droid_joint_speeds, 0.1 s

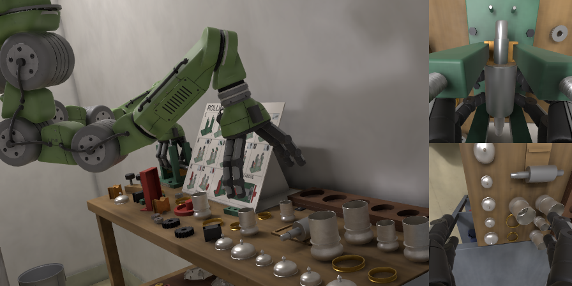R joints 45 -24 90 59 119 149 74, 381 -498 184, 14 -15 -98, 99 1 14, 126, tips 18 -74 147, 18 74 147, -18 74 147, -18 -74 147. L joints 19 32 31 40 46 -129 -153, 614 381 65, 0 0 -100, 100 0 0, 36, tips 19 25 146, 18 -26 146, -18 -26 146, -18 25 146. Torso joints 708. Base. Camera -195 -1342 430, 49 86 -16, 84 -51 -17

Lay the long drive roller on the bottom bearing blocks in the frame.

[-0.01, 0.01, 0.00, -0.01, -0.01, 0.00, 0.01, 0.00, 0.000, 0.000, 0.000, 0.000, 0.000, 0.000, 0.000, 0.000, 0.000, 0.000, 0.000, 0.000, 0.00, 0.02, -0.02, -0.02, -0.01, 0.02, -0.01, 0.82, 0.004, 0.140, 0.055, -0.005, -0.196, 0.100, -0.005, -0.196, 0.100, -0.005, 0.190, 0.095, -0.001, 0.000, 0.000, 0.00]
